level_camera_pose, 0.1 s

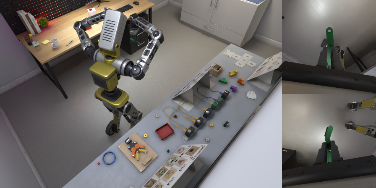R -91 962 1381, 0 100 0, -34 0 -94, 12. L -296 956 1462, 0 100 0, 96 0 -29, 12. Base. Camera 1303, -4 78 63, 100 5 0
R477740595500600500466500406012 L426739616500600500596500471012 B500500500

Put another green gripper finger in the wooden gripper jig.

R477740595500600500466500406000 L426739615500600500596500471000 B444500500
